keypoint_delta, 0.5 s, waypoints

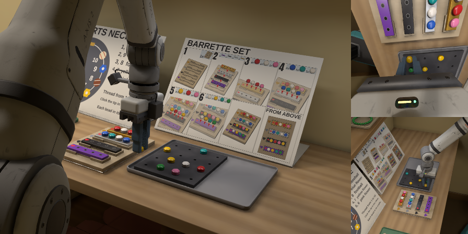R -55 362 876, 0 100 -1, 49 1 87, 16. Camera 419, 2 31 95, 100 -8 0

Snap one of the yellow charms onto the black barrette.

R410481555507500513492499486
